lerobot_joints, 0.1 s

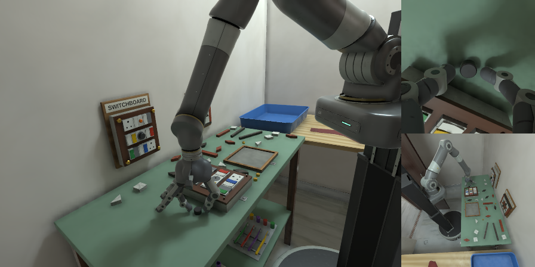R joints -14 51 -11 106 13 29 -10, 575 45 850, 0 0 -100, 99 -15 0, 35, tips 0 -30 176, 30 118 163, 0 28 178, -30 123 158. Torso joints 870. Base. Camera 532 602 1291, 2 -94 -33, -100 0 -8
{"j1.pos": -13.8, "j2.pos": 51.1, "j3.pos": -10.7, "j4.pos": 105.8, "j5.pos": 12.7, "j6.pos": 29.1, "j7.pos": -10.1, "grip.pos": 23, "thumb_x.pos": 0.0, "thumb_y.pos": -30.4, "thumb_z.pos": 176.1, "index_x.pos": 30.3, "index_y.pos": 118.3, "index_z.pos": 162.6, "middle_x.pos": 0.0, "middle_y.pos": 27.8, "middle_z.pos": 178.3, "ring_x.pos": -30.3, "ring_y.pos": 123.3, "ring_z.pos": 158.3, "t1.pos": 869.8, "forward.pos": 0.0, "left.pos": 0.0, "turn_left.pos": 0.0}

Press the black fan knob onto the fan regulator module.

{"j1.pos": -13.5, "j2.pos": 51.8, "j3.pos": -10.4, "j4.pos": 105.7, "j5.pos": 13.2, "j6.pos": 28.1, "j7.pos": -10.1, "grip.pos": 23, "thumb_x.pos": 0.0, "thumb_y.pos": -30.3, "thumb_z.pos": 176.2, "index_x.pos": 30.3, "index_y.pos": 122.6, "index_z.pos": 159.2, "middle_x.pos": 0.0, "middle_y.pos": 28.2, "middle_z.pos": 178.4, "ring_x.pos": -30.3, "ring_y.pos": 125.5, "ring_z.pos": 156.8, "t1.pos": 869.9, "forward.pos": 0.0, "left.pos": 0.0, "turn_left.pos": 0.0}
